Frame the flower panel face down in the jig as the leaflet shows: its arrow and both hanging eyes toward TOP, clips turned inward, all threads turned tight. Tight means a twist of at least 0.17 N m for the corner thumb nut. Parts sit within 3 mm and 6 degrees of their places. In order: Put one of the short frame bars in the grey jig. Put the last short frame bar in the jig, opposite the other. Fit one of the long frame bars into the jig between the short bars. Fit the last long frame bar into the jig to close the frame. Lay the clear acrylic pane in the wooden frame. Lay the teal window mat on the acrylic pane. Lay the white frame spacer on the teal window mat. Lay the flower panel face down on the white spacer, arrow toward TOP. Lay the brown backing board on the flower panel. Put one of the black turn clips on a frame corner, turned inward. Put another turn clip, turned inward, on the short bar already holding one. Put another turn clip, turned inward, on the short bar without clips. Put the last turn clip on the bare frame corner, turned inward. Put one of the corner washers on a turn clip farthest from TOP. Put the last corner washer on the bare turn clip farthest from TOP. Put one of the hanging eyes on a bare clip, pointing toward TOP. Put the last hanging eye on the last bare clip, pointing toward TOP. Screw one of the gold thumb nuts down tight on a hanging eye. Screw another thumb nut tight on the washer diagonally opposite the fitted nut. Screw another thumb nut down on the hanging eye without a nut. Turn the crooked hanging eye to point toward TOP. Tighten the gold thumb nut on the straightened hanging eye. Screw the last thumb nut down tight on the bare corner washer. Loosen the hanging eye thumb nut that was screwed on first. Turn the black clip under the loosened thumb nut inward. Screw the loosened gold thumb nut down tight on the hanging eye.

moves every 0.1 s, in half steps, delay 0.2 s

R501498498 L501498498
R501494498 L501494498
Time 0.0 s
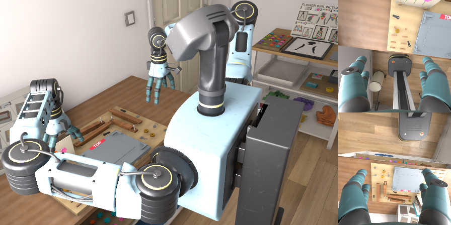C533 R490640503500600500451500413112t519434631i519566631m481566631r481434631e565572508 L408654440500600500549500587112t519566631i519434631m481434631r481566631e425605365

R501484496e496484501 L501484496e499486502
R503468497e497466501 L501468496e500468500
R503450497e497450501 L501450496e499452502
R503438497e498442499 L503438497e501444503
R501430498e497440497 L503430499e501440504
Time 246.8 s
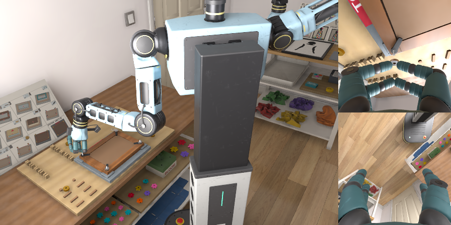C533 R619619577500600500401500486112t519434631i519566631m481566631r481434631e658557512 L394704491470594482551500414006t519511609i519488609m481494608r481507608e480651469

L504502501496498505500
L506504502495498509500
L508506503492498512500
L508508503494498511500
L506510502496498507500
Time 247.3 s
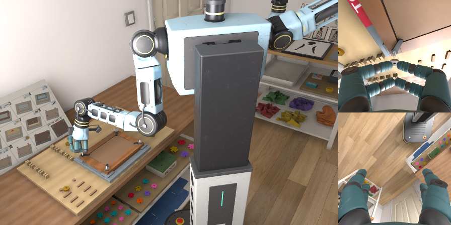C533 R619619577500600500401500486112t519434631i519566631m481566631r481434631e658557512 L394704491467592480552500415006t519511609i519489609m481494608r481507608e481651470

L503510499
L501512498
L501514498
L500514500
L499500497i500503499
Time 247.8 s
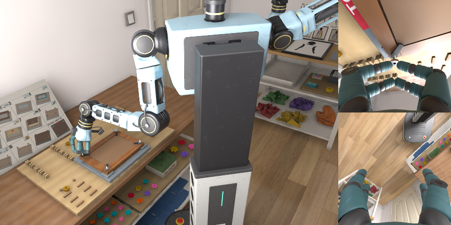C533 R619619577500600500401500486112t519434631i519566631m481566631r481434631e658557512 L395706491464590477553500415006t519511609i519489609m481494608r481507608e483651470

L499496497
hold
hold
hold
hold
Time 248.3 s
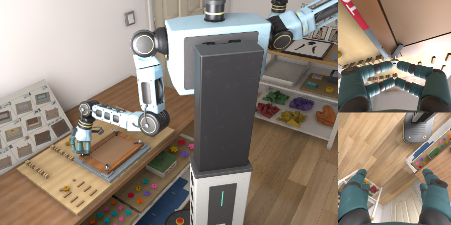C533 R619619578500600500401500486112t519434631i519566631m481566631r481434631e658557512 L395706491464590477553500415006t519511609i519488609m481494608r481507608e483651470

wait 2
L500504500
L501506498
L501510498
L499510497
L499510497
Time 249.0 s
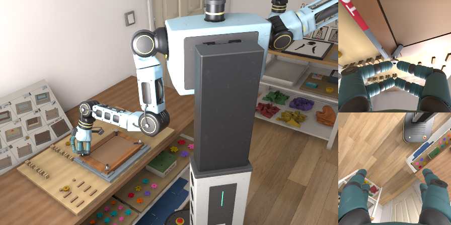C533 R619619577500600500401500486112t519434631i519566631m481566631r481434631e658557512 L396706491464590477553500415006t519511609i519488609m481494608r481507608e483651470

L499510497
L499510497
L499510497
L498508499
hold
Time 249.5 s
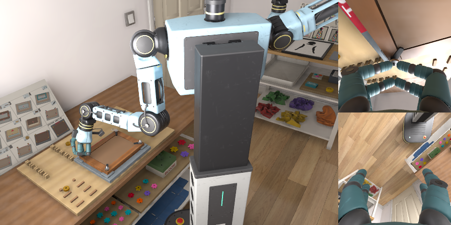C533 R619619578500600500401500486112t519434631i519566631m481566631r481434631e658557512 L396709491464590477553500415006t519511609i519488609m481494608r481507608e483651470

hold
hold
L501500498t500499499i500502498
L501498498t500499500i500501500m500501500r500499500
Lt500502500i500498500m500498500r500502500
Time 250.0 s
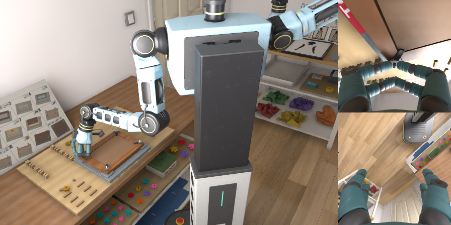C533 R619619577500600500401500486112t519434631i519566631m481566631r481434631e658557512 L395709492464590477553500415006t519511609i519488609m481494608r481507608e483651470

Lt500504500i500496500m500496500r500504500
Lt500505500i500495500m500494500r500506500
Lt500503500i500498500m500493500r500506500
Lt500501500
hold
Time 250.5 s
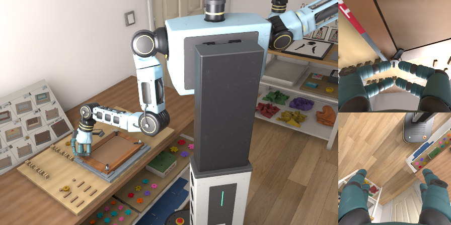C533 R619619577500600500401500486112t519434631i519566631m481566631r481434631e658557512 L396709491464590477553500415013t519514609i519485609m481490609r481510609e483651470

L499496497504500495500
L497492497508500488500
L497482497515500475500
L495476496522500465500
L495470496527500456500
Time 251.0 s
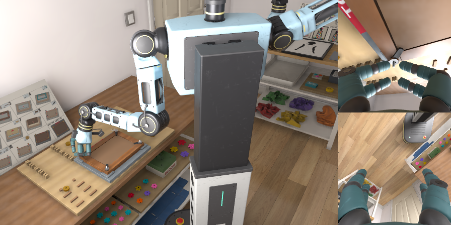C533 R619619577500600500401500486112t519434631i519566631m481566631r481434631e658557512 L396709491466592479553500415014t519516609i519485609m481485609r481514609e483651470

L494468498527500456500
L494472498523500463500
L496480499517500474500
L499488497509500484500
hold
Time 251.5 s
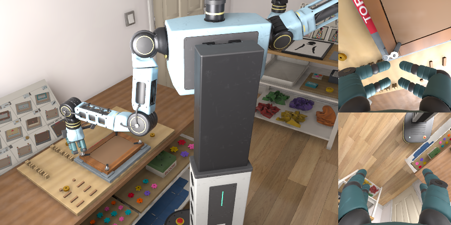C533 R619619577500600500401500486112t519434631i519566631m481566631r481434631e658557512 L395703491493600496553500415014t519516609i519485609m481485609r481514609e472651470

L500498500
hold
hold
hold
Lm500500501r500501501
Lt500505507i500495507m500494508r500506508
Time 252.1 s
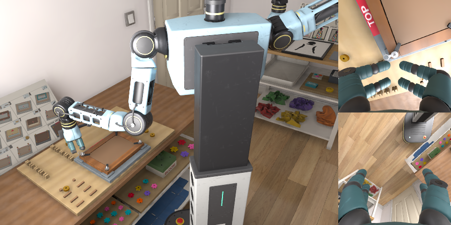C533 R619619577500600500401500486112t519434631i519566631m481566631r481434631e658557512 L395702491500600500553500415014t519516609i519485609m481485609r481514609e468651471

Lt500520518i500479519m500479519r500522519
Lt500537521i500461522m500461522r500539522
Lt500542513i500459515m500460515r500541515
Lt500528505i500467505m500467505r500533505
Lt500515499
hold
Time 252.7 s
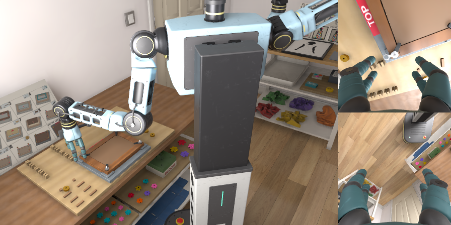C533 R619619577500600500401500486112t519434631i519566631m481566631r481434631e658557512 L395702491500600500553500415102t519561632i519442632m481443632r481558632e468651471

hold
L497496501500488500500t500495500i500505500m500506500r500495500
L496492507500470500500t500487500i500512500m500512500r500488500
L487488519500440500500t500488500
L479486533500414500500t500489499i500510499m500510499r500490499
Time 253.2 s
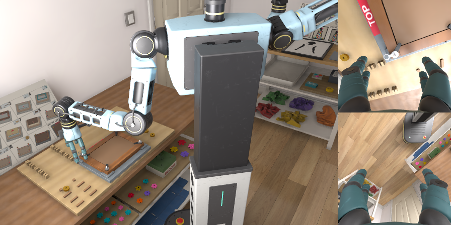C533 R619619577500600500401500486112t519434631i519566631m481566631r481434631e658557512 L395701492500600500558500419104t519559631i519439632m481440632r481561632e468651472

L468490551500392500500t500488500i500510499m500510499r500490499
L461494565500378500500t500488500i500511500m500511500r500489500
L457498572500372500500t500487500i500512500m500512500r500488500
L456498574500370500500t500488500i500512500m500512500r500488500
L456500574500370500500t500488500i500512500m500512500r500488500
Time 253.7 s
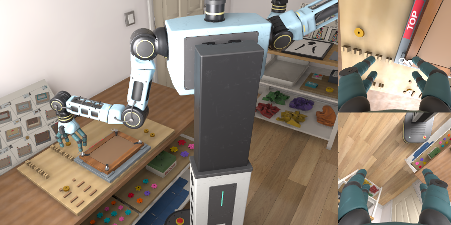C533 R619619577500600500401500486112t519434631i519566631m481566631r481434631e658557512 L389699501500600500597500475072t519542631i519454631m481454631r481546631e464653485

L457500572499370502500t500488500i500512500m500512500r500488500
L460506569499378502500t500495500i500512500m500512500r500488500
L463514561499390502500t500496500i500505500m500505500r500494500
L472530547499416502500t500498500i500505500m500505500r500495500
L481544532499442502500i500503499m500503499r500497499
